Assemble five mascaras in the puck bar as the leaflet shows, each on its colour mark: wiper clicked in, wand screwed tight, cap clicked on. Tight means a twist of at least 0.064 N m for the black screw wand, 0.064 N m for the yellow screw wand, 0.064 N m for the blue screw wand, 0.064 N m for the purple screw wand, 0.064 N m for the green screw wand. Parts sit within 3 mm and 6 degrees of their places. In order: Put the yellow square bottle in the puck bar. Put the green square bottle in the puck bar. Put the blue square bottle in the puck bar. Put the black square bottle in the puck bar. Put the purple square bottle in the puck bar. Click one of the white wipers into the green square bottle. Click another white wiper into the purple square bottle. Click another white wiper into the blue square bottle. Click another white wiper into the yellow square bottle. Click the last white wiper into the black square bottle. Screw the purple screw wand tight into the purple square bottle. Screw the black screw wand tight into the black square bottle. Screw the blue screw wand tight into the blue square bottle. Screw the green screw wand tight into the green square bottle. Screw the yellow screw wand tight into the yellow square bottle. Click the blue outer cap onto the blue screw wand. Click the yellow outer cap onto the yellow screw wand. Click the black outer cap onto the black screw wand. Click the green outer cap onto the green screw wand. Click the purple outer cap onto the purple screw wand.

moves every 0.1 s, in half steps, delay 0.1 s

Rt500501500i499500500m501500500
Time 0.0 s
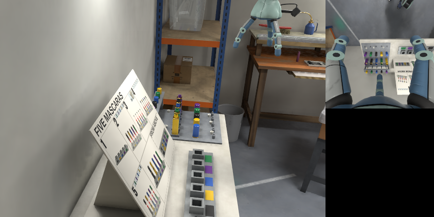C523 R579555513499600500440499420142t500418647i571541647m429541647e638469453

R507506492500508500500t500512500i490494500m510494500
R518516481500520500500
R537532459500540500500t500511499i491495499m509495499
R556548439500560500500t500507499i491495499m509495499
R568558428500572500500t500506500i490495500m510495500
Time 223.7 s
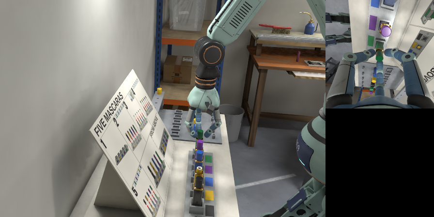C523 R529613466500600500402500522026t500479646i518510646m482511647e584483474

R500500500502388499500
R500500500502388499500
R500500500499386498500
R500500500499386498500
R500500500500388500500
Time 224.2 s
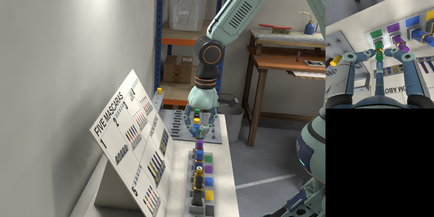C523 R529613466500600499433500426026t500479646i518510646m482511647e584483474

R500500500500392500500t500504500i496498500m504498500
R500500500500410500500
R500500500500436500500m504498500
R500500500500466500500t500504500i496498500m504497500
R500500500500488500500i496498500m504497500
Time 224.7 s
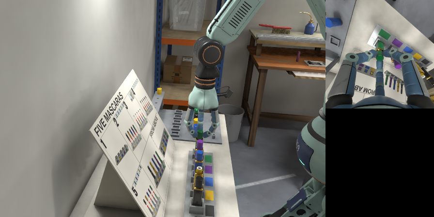C523 R529613466500600499496499400017t500483646i515508646m486508647e584483474

Rt500502500m505497500
Rt500503498i495497497m506497496
R500502500500504500500t500509495i488493493m513493492
R500504500500524500500t500512494i485492491m515492490
R500504500500550500500t500509496i489494494m511494494
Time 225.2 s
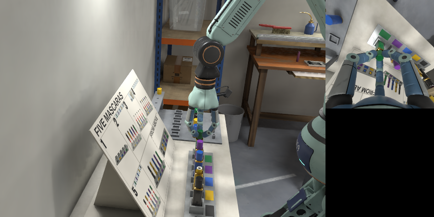C523 R529613466500600499490499401013t500485646i513507646m488507646e583483474

R500504500500578500500
R500502500500600500500t500509496i487493493m512493493
R500502500500610500500t500511495i486493492m513492492
R500502500500612500500t500512494i484492490m515491491
R500502500500612500500m515490491
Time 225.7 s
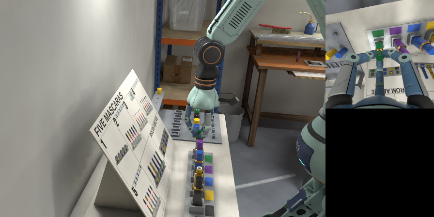C523 R529613466500600500416500446013t500485646i513507646m488507646e583483474

R500502500500610500500
R500502500500612500500
R499502498500612500500
R499502498500612500500
R500502500500614500500
